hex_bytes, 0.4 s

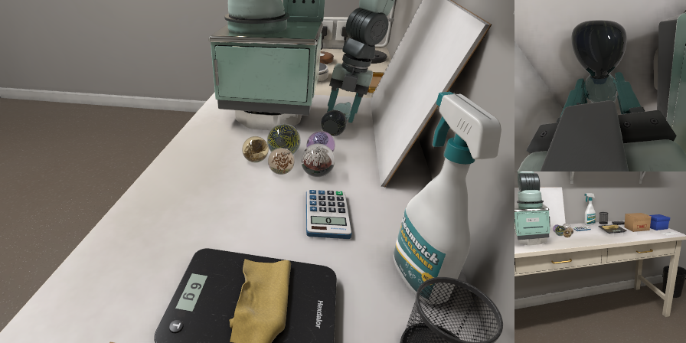R 216 392 878, -17 99 -1, -93 -16 32, 49. Camera 425, -1 54 84, 100 2 0

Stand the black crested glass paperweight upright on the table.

8E27C6667876748767891
